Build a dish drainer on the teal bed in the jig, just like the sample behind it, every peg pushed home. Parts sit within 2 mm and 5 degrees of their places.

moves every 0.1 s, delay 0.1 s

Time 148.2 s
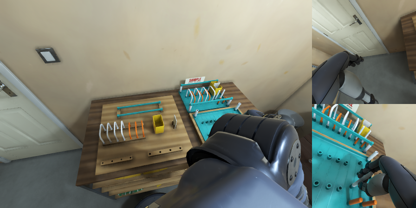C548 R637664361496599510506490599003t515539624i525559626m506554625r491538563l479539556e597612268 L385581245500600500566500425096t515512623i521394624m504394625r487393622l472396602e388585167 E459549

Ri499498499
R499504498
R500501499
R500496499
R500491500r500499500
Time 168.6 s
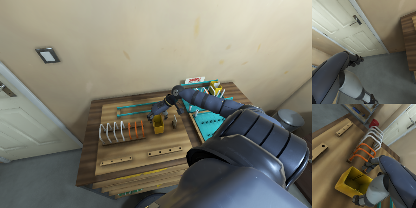C548 R505660362499600500402499481069t515505624i524589626m506589625r490540566l479539559e589597322 L385581245500600500566500425096t515512623i521394624m504394625r487393622l472396602e388585167 E459549

R499512500
R500505501
hold
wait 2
Rt500507500i500496500m500495500
hold
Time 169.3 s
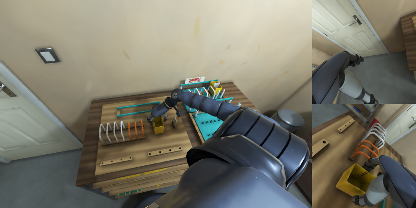C548 R505665362499600500402499481069t515505624i524589626m506589625r490540566l479539559e587600321 L385581245500600500566500425096t515512623i521394624m504394625r487393622l472396602e388585167 E459549

Ri500496500m500495500
Rt500505500i500496500m500495500
Rt500504500i500495500m500495500
Rt500504500m500495500
Rt500499500i500495500m500500501
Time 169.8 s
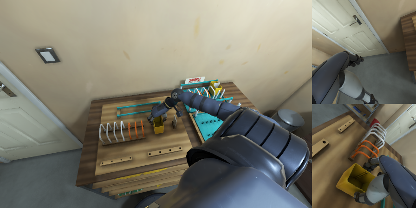C548 R505665362499600500402499481055t515513624i524583626m506582625r490540566l479539559e587600321 L385581245500600500566500425096t515512623i521394624m504394625r487393622l472396602e388585167 E459549

Rt500501500i500499500m500499500
Rt500506500i500498500m500497500r500501499l500500499
Rt500511500i500497500m500496499r500500497l500500497
Rt500510499l501500497
Ri500495499m500495499r500500497
